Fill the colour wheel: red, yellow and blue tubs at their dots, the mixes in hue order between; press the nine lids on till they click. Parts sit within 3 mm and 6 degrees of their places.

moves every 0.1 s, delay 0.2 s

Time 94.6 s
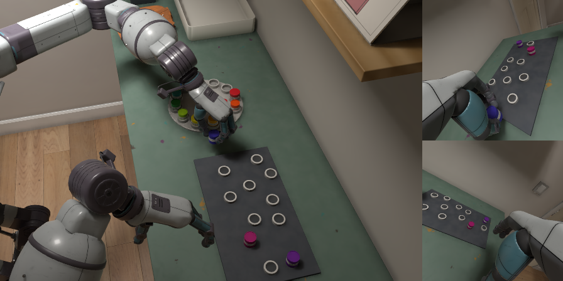C548 R479715373500600500600500506119t521486652i530630654m506630655e399721289 L501746478501600499408501539023t521465653i533422654m509421654e408704581

L491500555500498501500e463499526
L491501555500498500500e464499523
L491500555500497500500e464498521
L491500555e463499520
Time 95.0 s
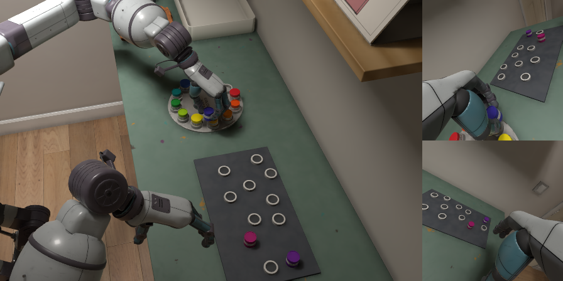C548 R479715373500600500600500506119t521486652i530630654m506630655e399721289 L497746502500600500407500536023t521465653i533422654m509421654e392703593

L491499555500498501500e464498518
L491500556500498501500e465498516
L491501555500497500500e468498513
L491503555501497500500e467499512
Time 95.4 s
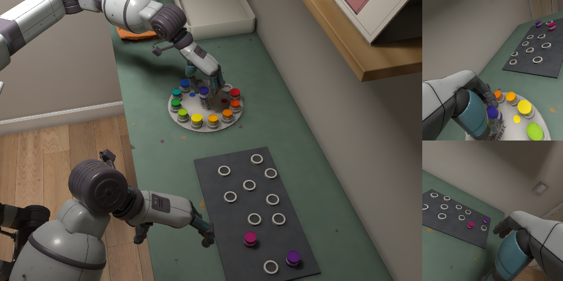C548 R479714373500600500600500506119t521486652i530630654m506630655e399721289 L494746526500600500406500533023t521465653i533422654m509421654e376703602

L491507554501498500500e470499510
L493514542500498500500
L496523525
L499522511t500485496
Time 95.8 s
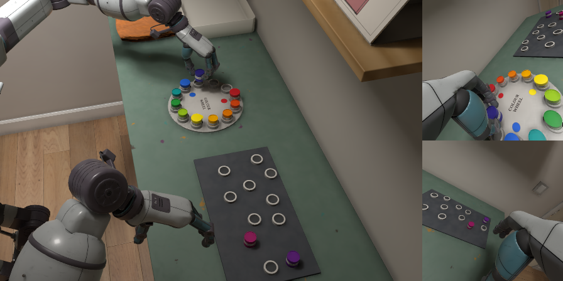C548 R479714373500600500600500506119t521486652i530630654m506630655e399721289 L490747550500600500405500530023t521465653i533422654m509421654e362702607

L500517503
L500509499
L500503499
hold
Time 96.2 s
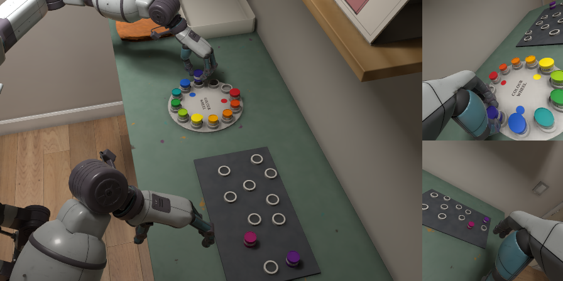C548 R480715373500600500600500506119t521486652i530630654m506630655e399721289 L489756557500600500404500529023t521465653i533422654m509421654e358704608

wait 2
L500501499
L500502498
L501504498
L501506499
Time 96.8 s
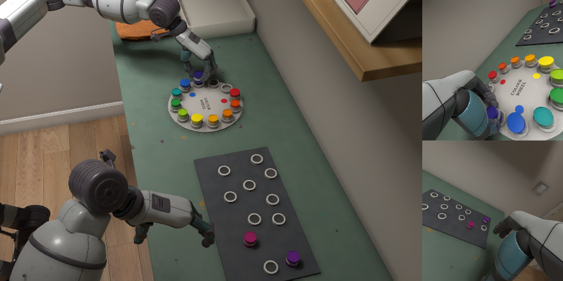C548 R479715373500600500600500506119t521486652i530630654m506630655e399721289 L489757557500600500404500529023t521465653i533422654m509421654e358704608

L500506500
L499506501
L500506500
L500505500
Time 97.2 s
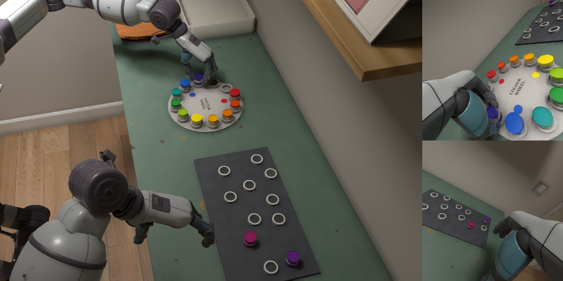C548 R479715373500600500600500506119t521486652i530630654m506630655e399721289 L489759556500600500404500529023t521465653i533422654m509421654e358705608

L500504500
hold
hold
L500500500
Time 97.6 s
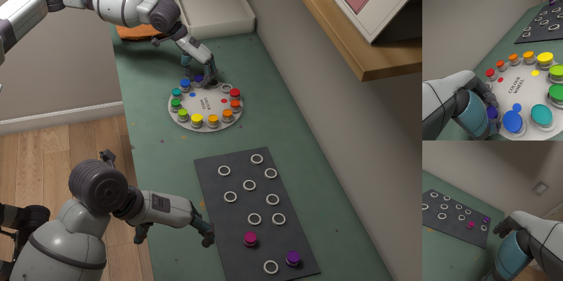C548 R479714373500600500600500506119t521486652i530630654m506630655e399721289 L489761556500600500404500529023t521465653i533422654m509421654e358705608

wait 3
Lt500491498i500504499m500505499
Lt500498500i500501500m500501500
Lt500501500i500499500m500499500
hold
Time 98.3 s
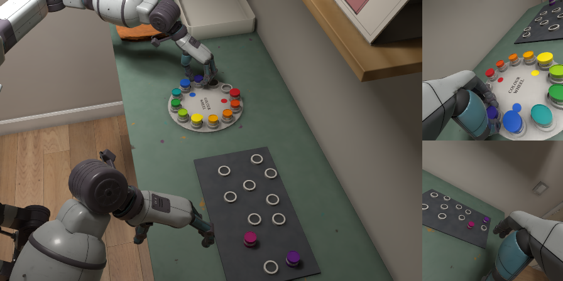C548 R479714373500600500600500506119t521486652i530630654m506630655e399721289 L489761556500600500404500529023t520465653i534422654m509421655e358705608

Lt500501500i500499500m500499500
Li500499500m500499500
Lt500504500i500495500m500496500
Lt501505500i500493500m500493500
hold
Lt501501500m500497500
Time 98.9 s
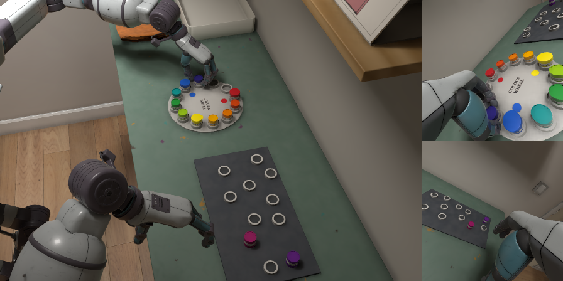C548 R479714373500600500600500506119t521486652i530630654m506630655e399721289 L489761556500600500404500529031t520469653i533418654m509417655e358705608

L500497500
L500488500m500501500
L502478496t500501500i500498500m500499500
L505472485500501500500
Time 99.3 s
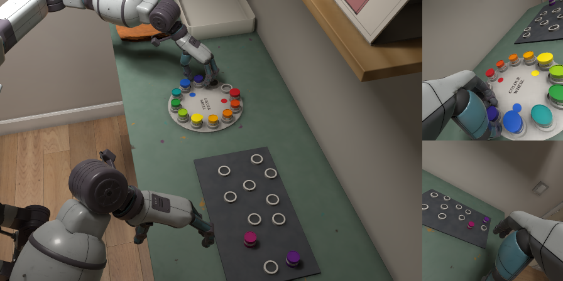C548 R479715373500600500600500506119t521486652i530630654m506630655e399721289 L489760556500600500404500529038t521471653i534413654m509412655e358705608

L510475472
L515484459500502500500
L519492451500502500500e536499487
L520498448501502500500e538499485
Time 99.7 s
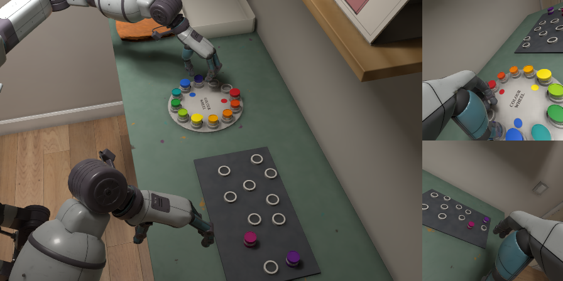C548 R479714373500600500600500506119t521486652i530630654m506630655e399721289 L492749548500600500404500530040t521472653i534412654m509412655e363704607

L519499448500502500500e540501482
L519500448500503500500e540503480
L519500448e540502478
L519500448500502500500e538503477
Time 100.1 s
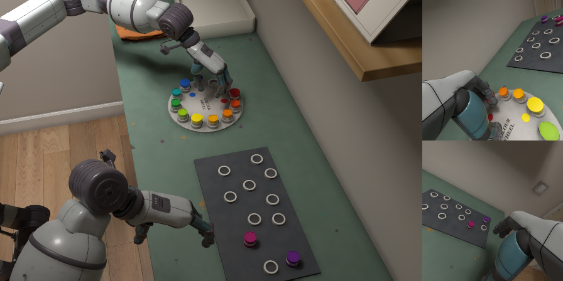C548 R479715373500600500600500506119t521486652i530630654m506630655e399721289 L500748526500600500406500533040t521472653i534412654m509411655e379704600

L519500448500503500500e538502475
L519500448e536501474
L519500448500502499500e537500471
L519499448500503499500e536500469
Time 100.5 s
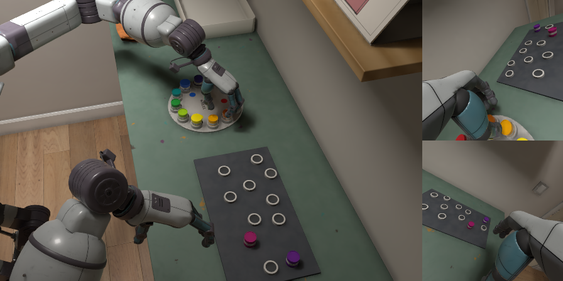C548 R479715373500600500600500506119t521486652i530630654m506630655e400721289 L508748503499600500407499536040t521472653i534412654m509411655e397705590

L519500448e535501467
L519500448500502499500e533502465
L518500448500502499500e532502463
L519500448500502499500e531499462
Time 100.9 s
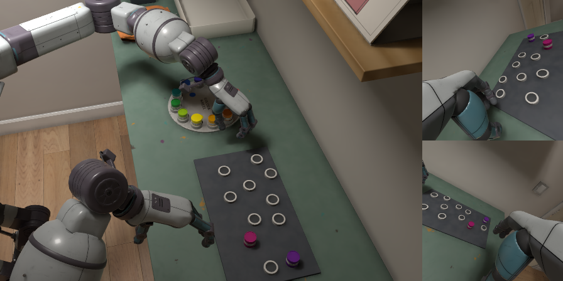C548 R479714373500600500600500506119t521486652i530630654m506630655e400721289 L517748480499600500408499539040t521472653i534412654m509411655e413705576

L519501448500502499500e529499461
L519500448499503499500e527498460
L519499448
L518500448500502499500
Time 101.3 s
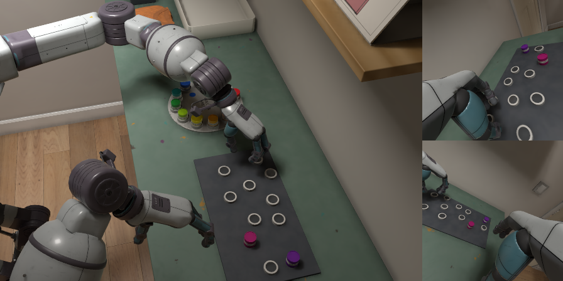C548 R479715373500600500600500506119t521486652i530630654m506630655e400722289 L525748458499600500409499542040t521472653i534412654m509411655e426705559

L518500448500502499500
L519500449500502499500e520498452
L520500449500502499500e518496450
L519500448500503499500e516496448
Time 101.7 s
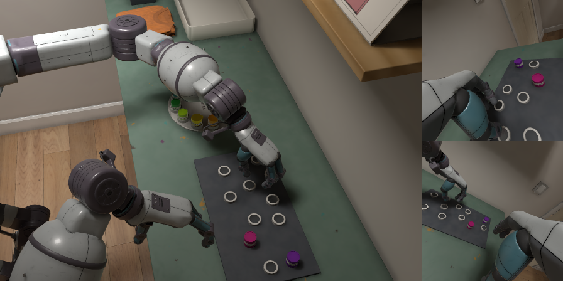C548 R479715373500600500600500506119t521486652i530630654m506630655e400721289 L533748435499600500411499545040t521472653i534412654m509411655e437705539

L518501448e514498446
L519500448500502499500e511498444
L520500448500502499500e508498440
L520500449500502498500e505497438
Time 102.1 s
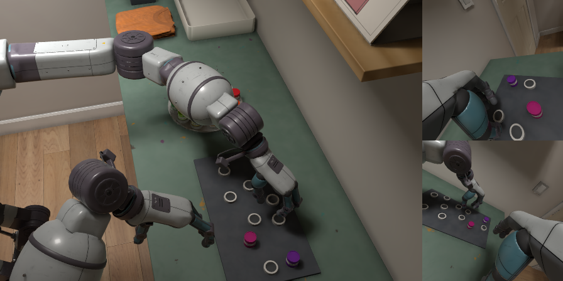C548 R479715373500600500600501506119t521486652i530630654m506630655e400721289 L541748412499600500412499548040t521472653i534412654m509411655e444703516

L518502452500502498500e501495440
L515505458500502499500e498491445
L512508469e496494456
L508510483500501498500e497501475
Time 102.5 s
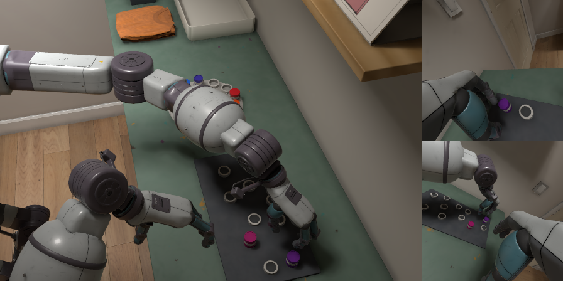C548 R479715373500600500600501506119t521486652i530630654m506630655e399721289 L549749391499600500414499551040t521472653i534412654m509411655e447702489

L504510493
hold
hold
L501500501
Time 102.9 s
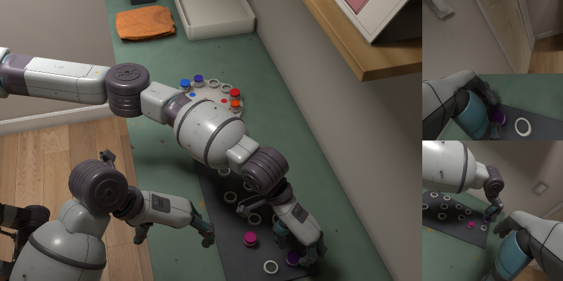C548 R479715373500600500600500506119t521486652i530630654m506630655e399721289 L551753383499600501415499552040t521472653i534412654m509411655e445701475

hold
L500502500
L501506500
L501512500
L501515500
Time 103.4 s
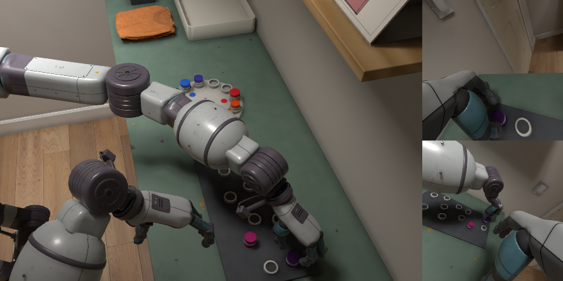C548 R479714373500600500600500506119t521486652i530630654m506630655e399721289 L552753384500600500415500552040t521472653i534412654m509411655e445701475

L500515500t500498500i500502500m500503500
L500512500t500494500i500506500m500505500
L500508500i500509500m500505500
L500504500i500504500m500505500
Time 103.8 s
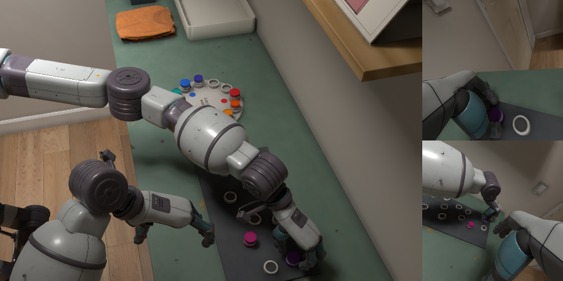C548 R480715373500600500600500506119t521486652i530630654m506630655e399721289 L552759384500600500415500552039t521472653i534412654m509412655e445705474

Lt500497500i500505500m500505500
Lt500497500m500505500
Lt500501500m500501500
Lt501492498i499503499m500504498
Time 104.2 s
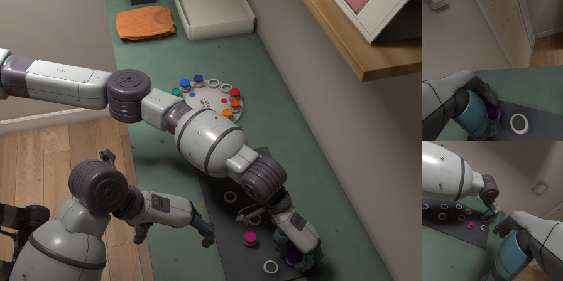C548 R479714373500600500600500506119t521486652i530630654m506630655e399721289 L552761384500600500415500552027t521466653i534419655m509418655e445706474

L500496500t502481495i499508498m500509496
L500487500t502475492i498510496m499511495
L499476503t502478494i499510497
L497467509i499511497m499511496e503481515
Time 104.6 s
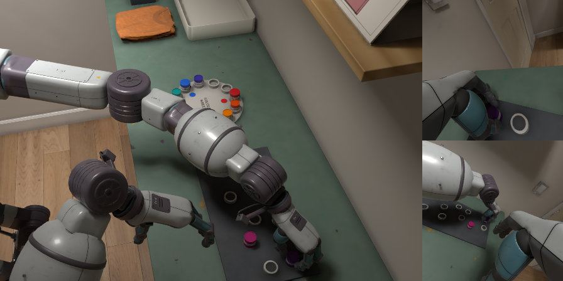C548 R479715373500600500600500506119t521486652i530630654m506630655e399721289 L552761384500600500415500552024t522465653i533421654m509420654e445706474

L494468519e504482528
L490477534499501500500t501481495i498511497m500510497e504489549
L487488547499502501500t501483495i498509497m500509497e502497561
L486496554t501485496m500508497e498501564
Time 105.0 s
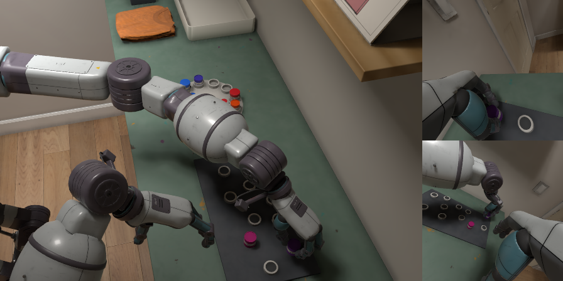C548 R479715373500600500600500506119t521486652i530630654m506630655e399722289 L551749387501600501415500552022t522463653i534421655m508421654e446699481

L485500553500502501500t501486497i498507498m501507498e496503559
L485501552500502501500t501487497e493503556
L485500551t501488497m500506498e489503555
L485500552500502502500t501489497i499506498e487503552
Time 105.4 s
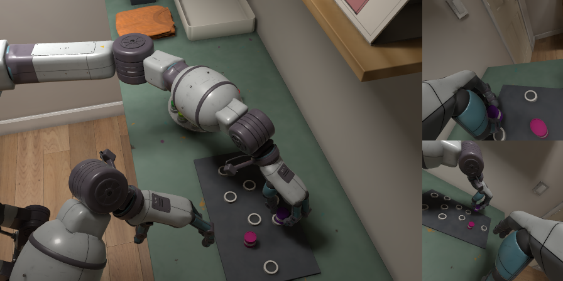C548 R480714373500600500600500506119t521486652i530630654m506630655e399721289 L545746409501600500416501554022t521464653i534421654m508421654e446699508

L485501553m500505498e484504551
L486500552500502501500t500490497e482504549
L485500552e482504545
L485501552500502501500t501488497m500506498e480503544
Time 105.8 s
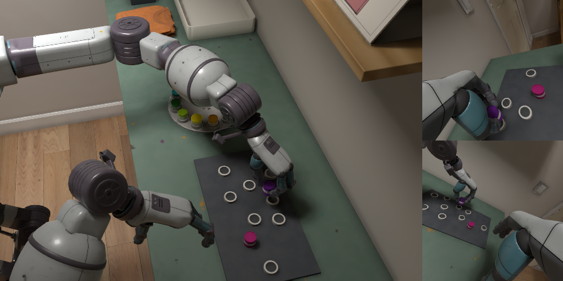C548 R479715373500600500600500506119t521486652i530630654m506630655e399722289 L538746431501600500417500556023t521464653i534421654m509421654e440700531

L485502552t501486496i499507498e478503543
L485502552t501485496m500507497e477503541
L485500552500502502500e476502538
L485500552t501485496e474503537
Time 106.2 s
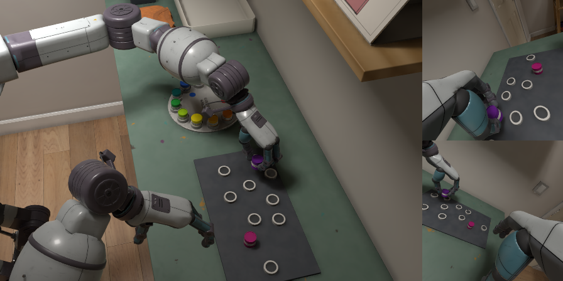C548 R479715373500600500600500506119t521486652i530630654m506630655e399722289 L532746453501600500419501558023t521465653i534421654m509421654e431701551

L485500552500502501500e472504536
L485501553e472503534
L486500552500501501500e473502531
L486501552500502501500e471504530
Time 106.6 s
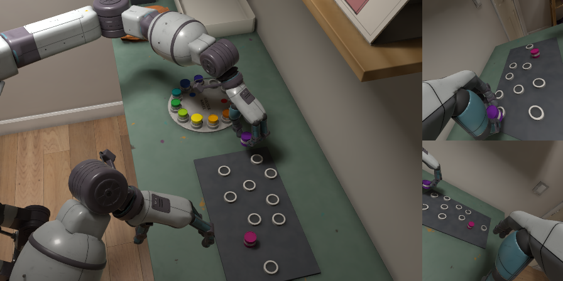C548 R479715373500600500600500506119t521486652i530630654m506630655e399721289 L525746476501600500420500560022t521464653i534421654m509421654e420703568

L485501552e471502528
L485500552500501501500e470500527
L485500551500501501500e471502524
L485500551500502501500e470501523
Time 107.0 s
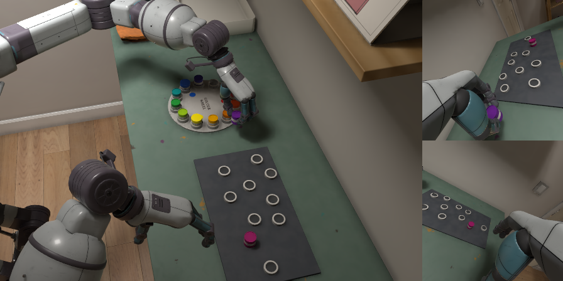C548 R480714373500600500600500506119t521486652i530630654m506630655e399721289 L519746498501600500421500562022t521464653i534421654m509421654e407704581

L485500552e471500521
L485501552500501501500e472501519
L486500551500501500500e473500517
L486500551500502500500e475500515
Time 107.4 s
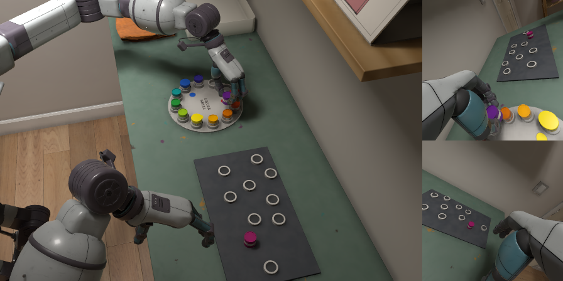C548 R479715373500600500600500506119t521486652i530630654m506630655e399721289 L512746521500600500423500563022t521464653i534421654m509421654e394704591

L485502551e475500514
L485506551500501501500e475500513
L487511544501501501500
L492520529501501501500
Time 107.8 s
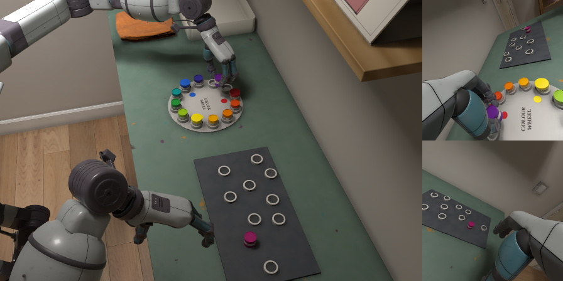C548 R479715373500600500600500506119t521486652i530630654m506630655e399721289 L506746543501600500424501565022t521464653i534421654m509421654e382705599

L497523514
L499520504
L500512500500500500500
hold
